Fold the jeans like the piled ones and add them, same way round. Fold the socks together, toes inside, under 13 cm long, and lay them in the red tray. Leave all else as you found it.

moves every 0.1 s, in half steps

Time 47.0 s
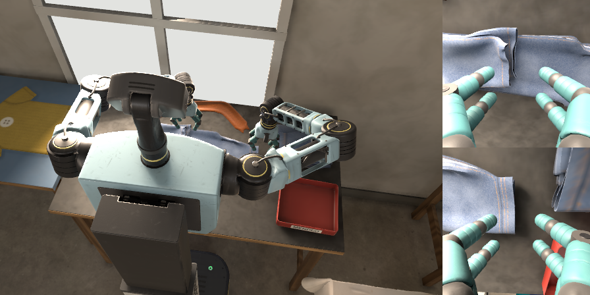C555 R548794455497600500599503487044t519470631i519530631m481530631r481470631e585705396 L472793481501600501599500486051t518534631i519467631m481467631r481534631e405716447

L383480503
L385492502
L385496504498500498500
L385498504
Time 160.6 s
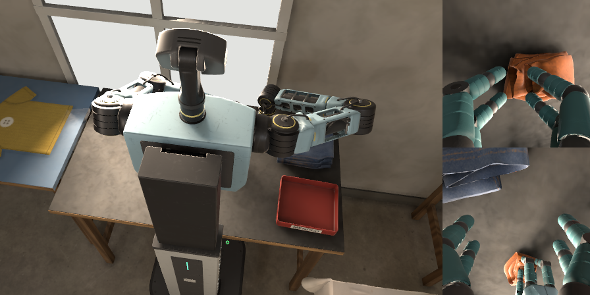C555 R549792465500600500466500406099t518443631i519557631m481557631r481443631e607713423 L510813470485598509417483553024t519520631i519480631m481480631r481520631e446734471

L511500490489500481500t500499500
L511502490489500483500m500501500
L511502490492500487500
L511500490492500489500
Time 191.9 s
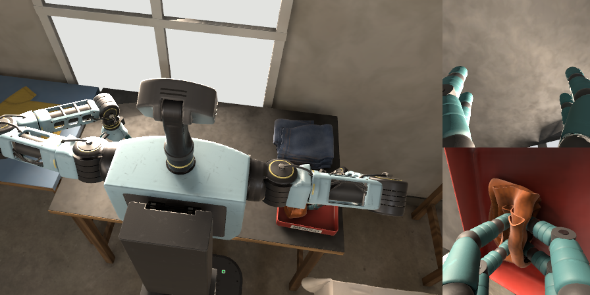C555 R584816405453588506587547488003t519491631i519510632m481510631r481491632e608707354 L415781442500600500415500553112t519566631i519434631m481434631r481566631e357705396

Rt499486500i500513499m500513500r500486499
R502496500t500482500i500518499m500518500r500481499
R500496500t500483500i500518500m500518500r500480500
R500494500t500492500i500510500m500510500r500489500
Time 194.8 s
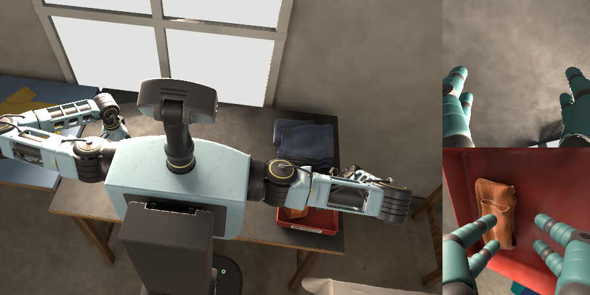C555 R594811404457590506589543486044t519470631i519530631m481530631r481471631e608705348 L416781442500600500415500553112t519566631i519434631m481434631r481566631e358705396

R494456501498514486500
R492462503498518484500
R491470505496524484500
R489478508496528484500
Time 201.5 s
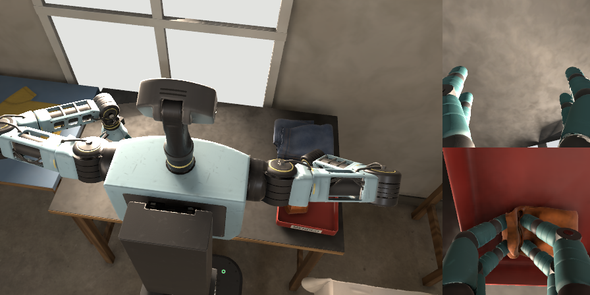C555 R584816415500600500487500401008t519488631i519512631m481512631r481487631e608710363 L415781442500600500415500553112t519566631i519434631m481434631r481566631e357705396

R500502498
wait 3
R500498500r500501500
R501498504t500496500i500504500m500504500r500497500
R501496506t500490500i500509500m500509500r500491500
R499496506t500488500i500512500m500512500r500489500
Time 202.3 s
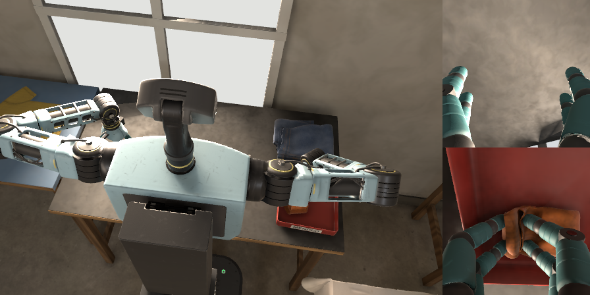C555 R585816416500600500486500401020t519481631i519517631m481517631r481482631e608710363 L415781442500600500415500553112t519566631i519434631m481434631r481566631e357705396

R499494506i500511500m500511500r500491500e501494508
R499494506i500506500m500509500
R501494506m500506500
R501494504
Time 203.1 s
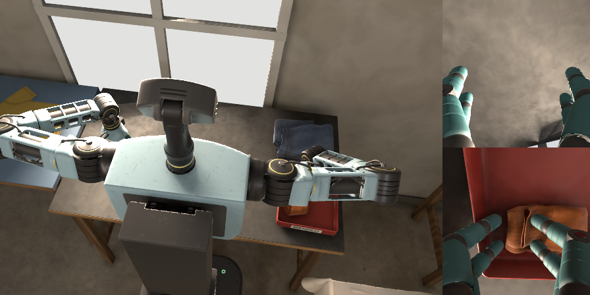C555 R584814418500600500486500401034t519475631i519525631m481526631r481475631e608710364 L415781442500600500415500553112t519566631i519434631m481434631r481566631e357705396

R500484500
R500482500
R500472500
R500462498
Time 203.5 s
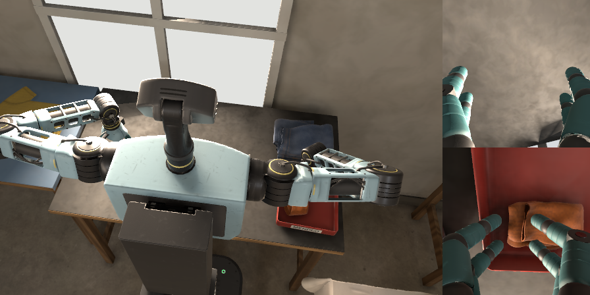C555 R585810418500600500487500401034t519475631i519525631m481525631r481475631e608709363 L415781442500600500415500553112t519566631i519434631m481434631r481566631e357705396

R500454498
R499450496
R499450496
R500452498
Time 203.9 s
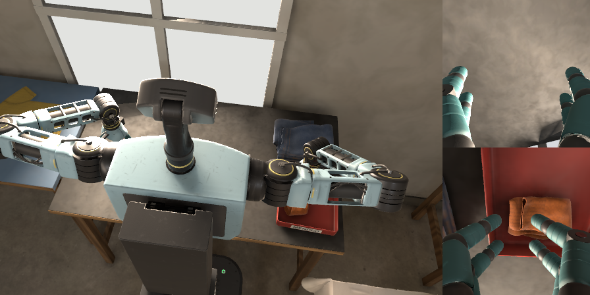C555 R585802418500600500487500401034t519475631i519525631m481525631r481475631e609706358 L415781442500600500415500553112t519566631i519434631m481434631r481566631e357705396

R500466498
hold
hold
hold
hold
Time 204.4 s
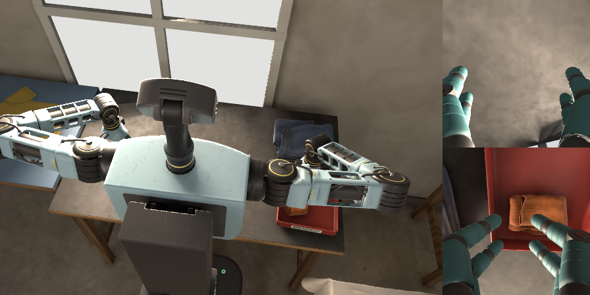C555 R585798418500600500486500401034t519475631i519525631m481525631r481475631e609705356 L415781442500600500415500553112t519566631i519434631m481434631r481566631e357705396

R497502494t500488500i500511500m500512500r500488500
R497506490500502500500t500476500i500523500m500524500r500476500
R496508486t500467500i500533500m500534500r500467500
R498508486500504500500t500473500i500530500m500529500r500470500
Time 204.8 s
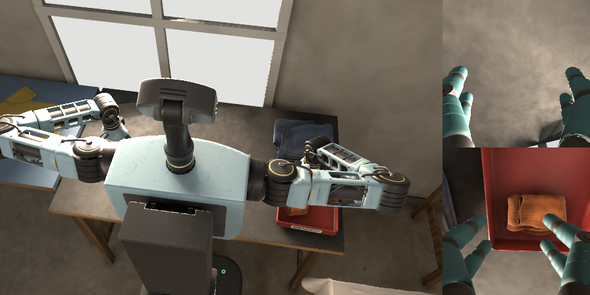C555 R584799417500600500486500401077t519452632i519545632m481545632r481455632e609705356 L415781442500600500415500553112t519566631i519434631m481434631r481566631e357705396

R498508486t500484500i500521499m500521499r500479499
R498508486t500492499
R496508484500502500500r500496499
R496508486
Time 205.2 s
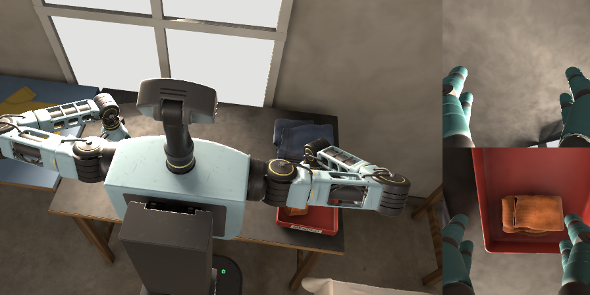C555 R584801415500600500484500401112t519435631i519566631m481566631r481434631e609705355 L415781442500600500415500553112t519566631i519434631m481434631r481566631e357705396

R496508486500504500500
R496508486
R496508484
R496508484500502500500
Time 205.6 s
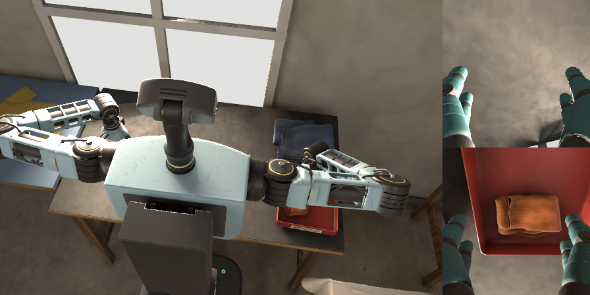C555 R583802413500600500483500402112t519434631i519566631m481566631r481434631e608705354 L415781442500600500415500553112t519566631i519434631m481434631r481566631e357705396

R498508486
R498508486500504500500
R498508486
R496508486
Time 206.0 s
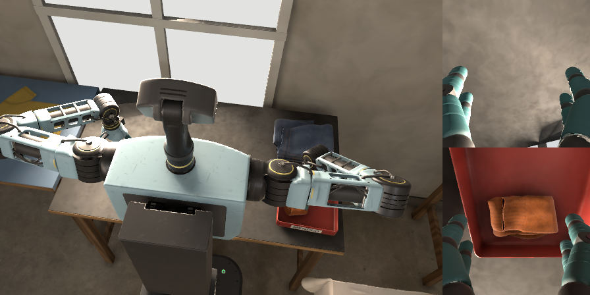C555 R583804411500600500481500402112t519434631i519566631m481567631r481434631e608705353 L415781442500600500415500553112t519566631i519434631m481434631r481566631e357705396

R496508486502502500500
R498508486502502500500
R498508488500502500500
R499508492
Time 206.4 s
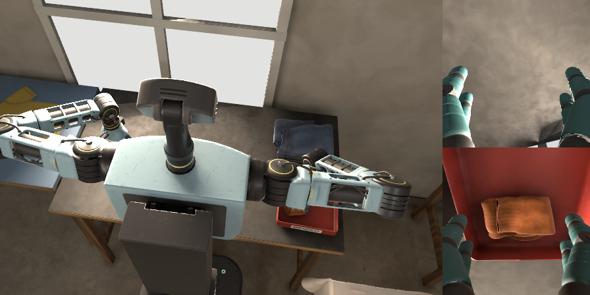C555 R583805409500600500480500402112t519434631i519566631m481567631r481434631e608705352 L415781442500600500415500553112t519566631i519434631m481434631r481566631e357705396

R497508496500502500500
R497508496
R499508496
R499508496
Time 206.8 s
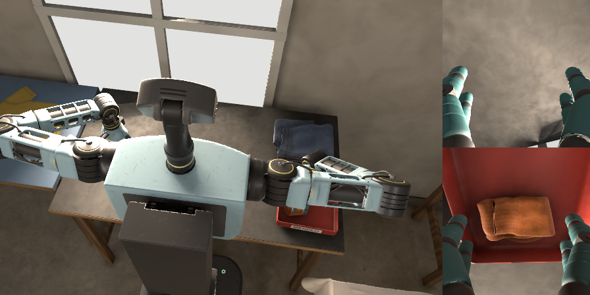C555 R582807408500600500479500402112t519434631i519566631m481567631r481434631e608705353 L415781442500600500415500553112t519566631i519434631m481434631r481566631e357705396

R499508496
R497510496500502500500
R497510496
R497508496
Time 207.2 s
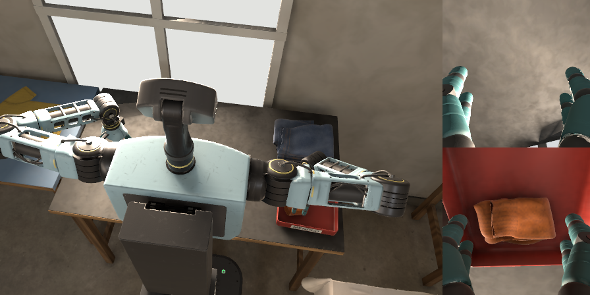C555 R582809408500600500478500402112t519434631i519566631m481567631r481434631e608706354 L415781442500600500415500553112t519566631i519434631m481434631r481566631e357705396

R499508496
R499508496
R499512496
R500514498
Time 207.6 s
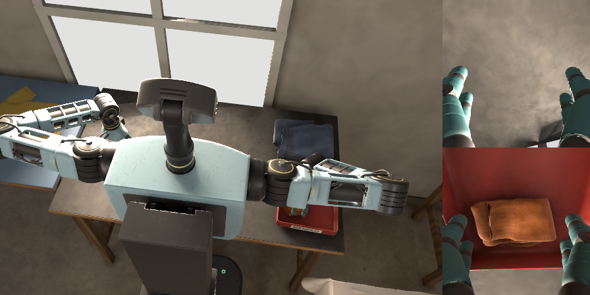C555 R582810407500600500478500402112t519434631i519566631m481567631r481434631e608706355 L415781442500600500415500553112t519566631i519434631m481434631r481566631e357705396

R500518498
R500518498
R498518498
R500518498
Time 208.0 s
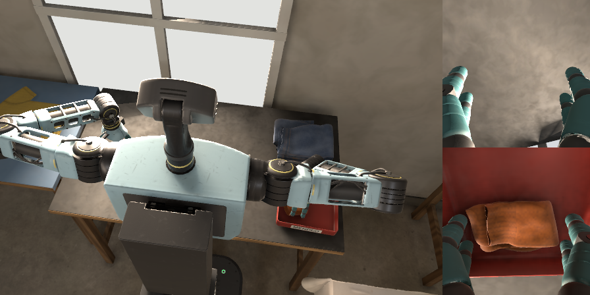C555 R582814407500600500478500402112t519434631i519566631m481566631r481434631e608707357 L415781442500600500415500553112t519566631i519434631m481434631r481566631e357705396

R499516496
R499514496
R499514496
R499512494
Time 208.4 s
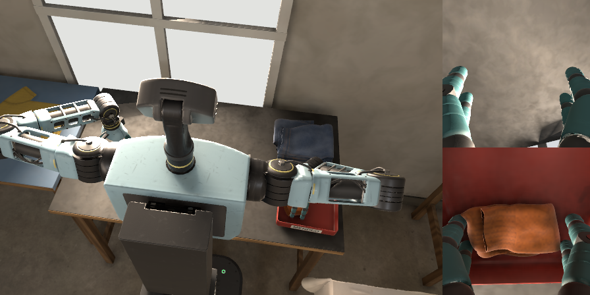C555 R582817407500600500478500402112t519434631i519566631m481567631r481434631e608708358 L415781442500600500415500553112t519566631i519434631m481434631r481566631e357705396

R499508494
R499504496
hold
hold
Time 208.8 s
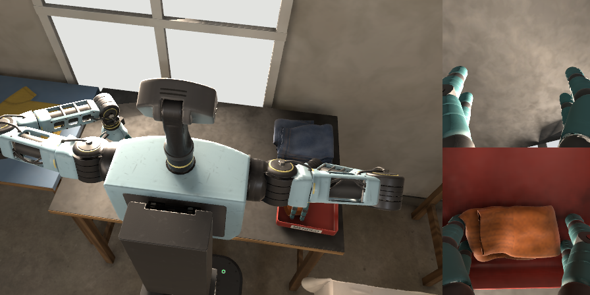C555 R582818406500600500478500402112t519434631i519566631m481567631r481434631e608709359 L415781442500600500415500553112t519566631i519434631m481434631r481566631e357705396

hold
Rt500512500i500488500m500488500r500512500
hold
Rt500511500i500490500m500489500r500511500
R500498498t500511499i500490499m500489499r500510499
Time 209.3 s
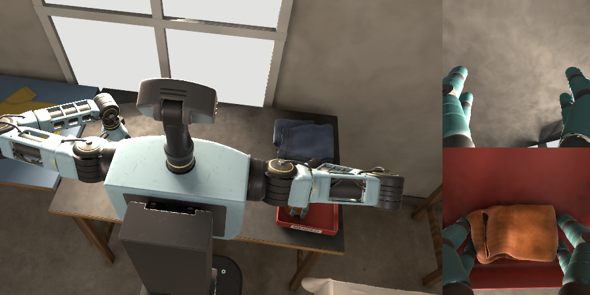C555 R582818406500600500478500402092t519446631i519555632m481555631r481445631e608709359 L415781442500600500415500553112t519566631i519434631m481434631r481566631e357705396

Rt500504500i500490500m500490500r500510500
Rt500505500i500497500m500495500r500504500
Ri500496500m500496500r500504500
Rt500505500i500495500m500494500r500505500
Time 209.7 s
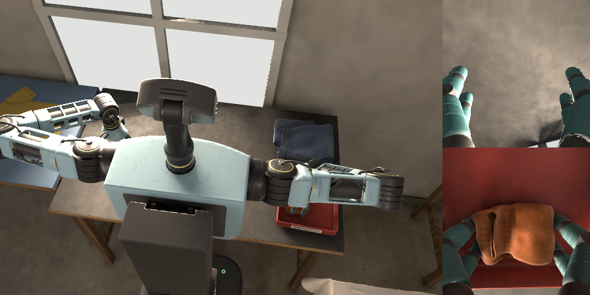C555 R582818406500600500478500402079t519453631i519548632m481547631r481452631e608709359 L415781442500600500415500553112t519566631i519434631m481434631r481566631e357705396

Rt500509500i500487500m500487500r500513500
Rt500513499i500482499m500481499r500519499
Ri500487499m500486499r500514499
R498498498t500508499i500491499m500491499r500509499
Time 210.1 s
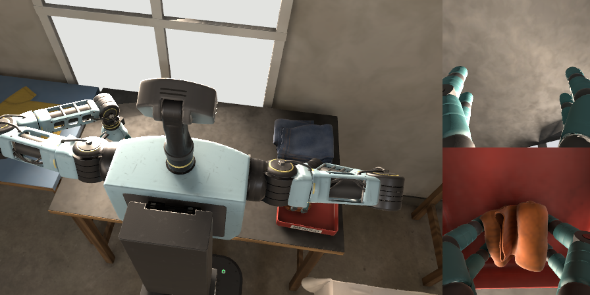C555 R582818406500600500478500402051t519465630i519532631m481531631r481468631e608709359 L415781442500600500415500553112t519566631i519434631m481434631r481566631e357705396

Rt500507500i500494499m500494499r500506499
Ri500497500m500497500r500503500
R500498500
Rt500502500i500499500
hold
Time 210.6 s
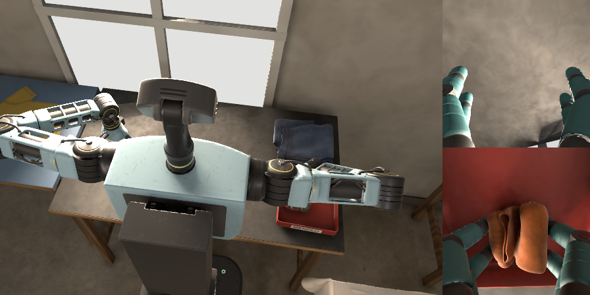C555 R582817407500600500478500402040t519472630i519528631m481527630r481472630e608709359 L415781442500600500415500553112t519566631i519434631m481434631r481566631e357705396

R500498498
hold
hold
Ri500500501
hold
hold
Rm500500501
R500500498i500500499
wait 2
Rt500497502i500503501m500503501r500496502
Rt500483504i500516504m500517503r500483504
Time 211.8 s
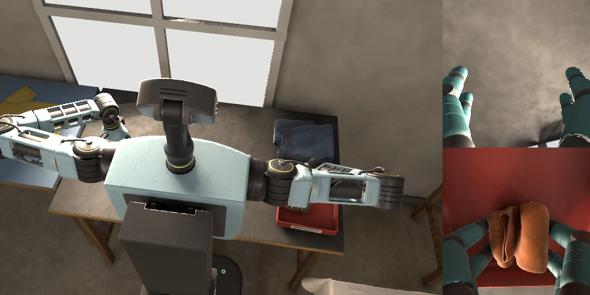C555 R582817407500600500478500402044t519470632i519531631m481529632r481470632e608709359 L415781442500600500415500553112t519566631i519434631m481434631r481566631e357705396

R500498498t500469502i500531502m500533501r500468502
Rt500469499i500533499m500534499r500467499
Rt500478497r500477497
Rm500511497
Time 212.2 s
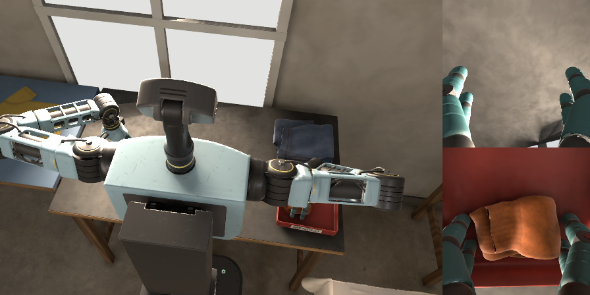C555 R582817406500600500478500402112t519436632i519564632m481563632r481437632e608709358 L415781442500600500415500553112t519566631i519434631m481434631r481566631e357705396

hold
Rt500499499m500502499r500498499
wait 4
R500498498
hold
hold
hold
R500498500
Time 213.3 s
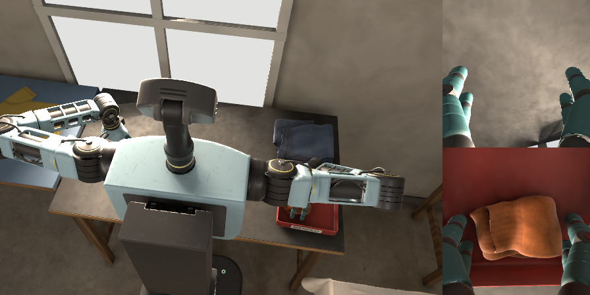C555 R582817406500600500478500402112t519434631i519566632m481566631r481434631e608708358 L415781442500600500415500553112t519566631i519434631m481434631r481566631e357705396

hold
hold
R500498498
hold
R500496498
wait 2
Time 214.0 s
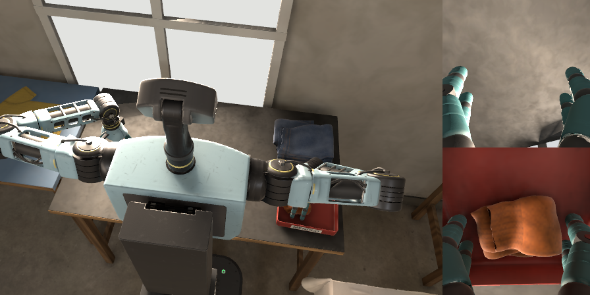C555 R582816407500600500478500402112t519434631i519566632m481566631r481434631e608708358 L415781442500600500415500553112t519566631i519434631m481434631r481566631e357705396

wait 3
R500498498
hold
hold
R498498498
hold
R500494498
R500490498
R500486498
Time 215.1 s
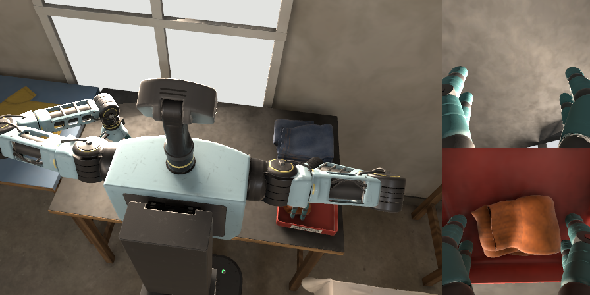C555 R582815406500600500478500402112t519434631i519566632m481566631r481434631e608708357 L415781442500600500415500553112t519566631i519434631m481434631r481566631e357705396

R498486498
R500486500
R500486500
R500476498
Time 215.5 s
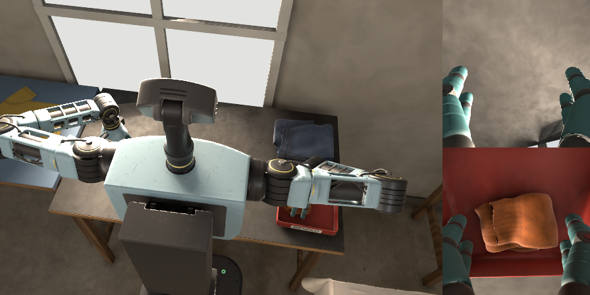C555 R582813407500600500478500402112t519434631i519566632m481566631r481434631e608707356 L415781442500600500415500553112t519566631i519434631m481434631r481566631e357705396

R500460498
R500446498
R500440498
R500438498
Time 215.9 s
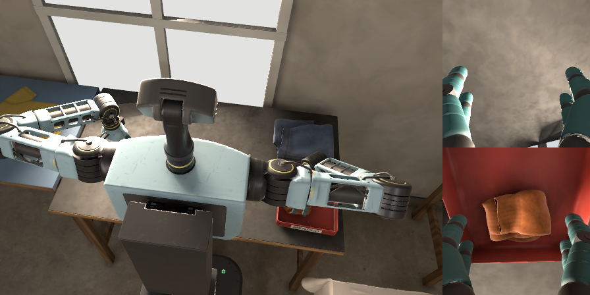C555 R582805406500600500478500402112t519434631i519566632m481566631r481434631e608704351 L415781442500600500415500553112t519566631i519434631m481434631r481566631e357705396

R500438498e495486464
R500448498e496492470
Re497498482
R498486500
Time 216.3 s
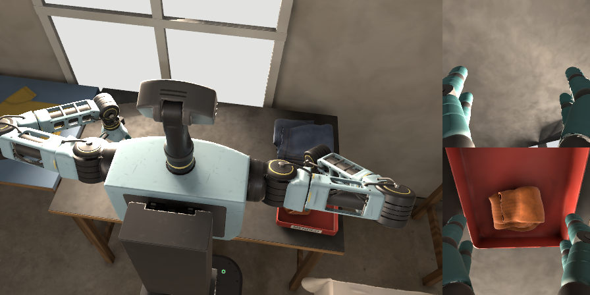C555 R582796406500600500478500402112t519434631i519566632m481566631r481434631e607702346 L415781442500600500415500553112t519566631i519434631m481434631r481566631e357706396

hold
hold
hold
R504486501
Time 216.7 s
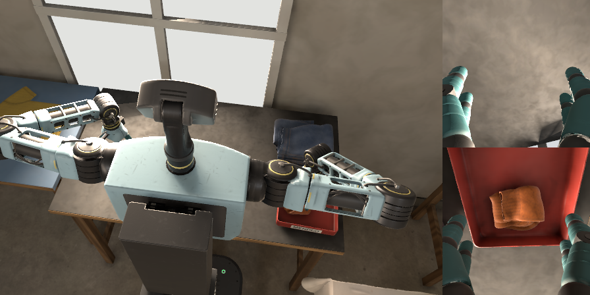C555 R582796407500600500478500402112t519434631i519566632m481566631r481434631e607702346 L415781442500600500415500553112t519566631i519434631m481434631r481566631e357706396

R511470505500498500500
R518444514500494500500
R525422519500492500500
R530408524500490500500e495496477
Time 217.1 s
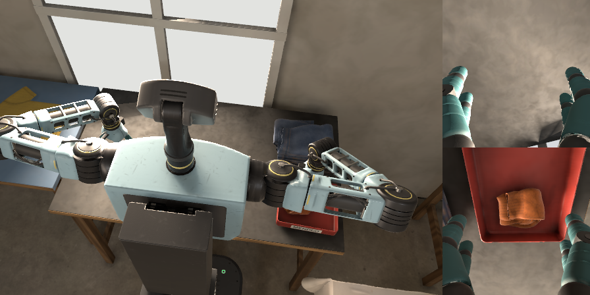C555 R585788409500600500481500402112t519434631i519566632m481566631r481434631e607701343 L415781442500600500415500553112t519566631i519434631m481434631r481566631e357706396

R530406524500490500500e495498482
R525422521500492500500e498502486
R518442514500494500500
R511466506
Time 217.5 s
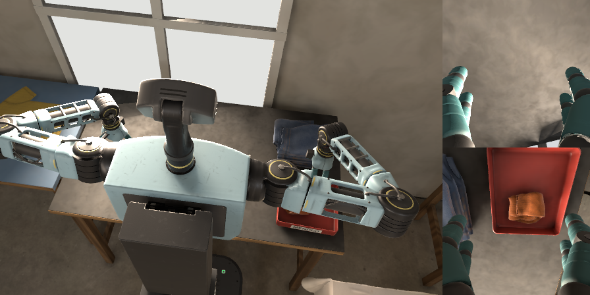C555 R589775412500600500485500401112t519434631i519566632m481566631r481434631e606701340 L415781442500600500415500553112t519566631i519434631m481434631r481566631e358705396

hold
hold
hold
hold
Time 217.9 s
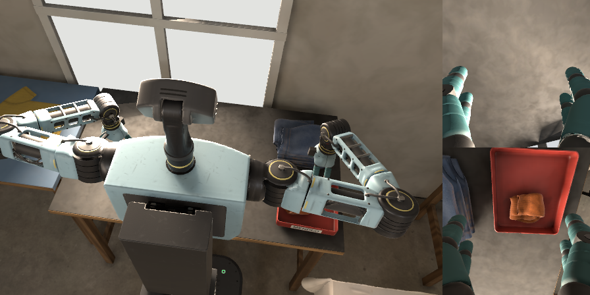C555 R590772413500600500486500401112t519434631i519566632m481566631r481434631e606701340 L415781442500600500415500553112t519566631i519434631m481434631r481566631e357705396

hold
hold
hold
hold
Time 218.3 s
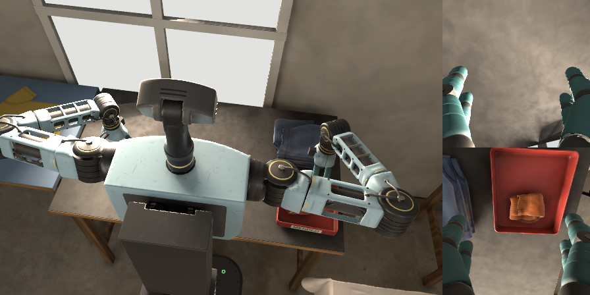C555 R590772413500600500486500401112t519434631i519566632m481566631r481434631e606701340 L415781442500600500415500553112t519566631i519434631m481434631r481566631e357705396

hold
hold
hold
hold
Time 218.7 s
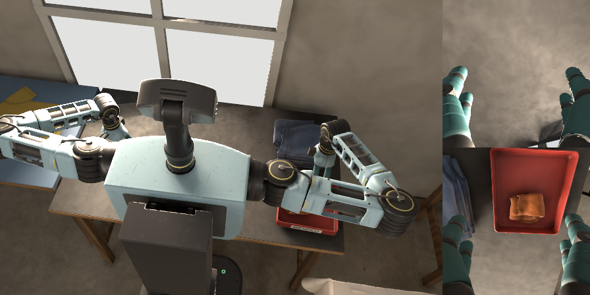C555 R590772413500600500486500401112t519434631i519566632m481566631r481434631e606701340 L415781442500600500415500553112t519566631i519434631m481434631r481566631e357705396

done
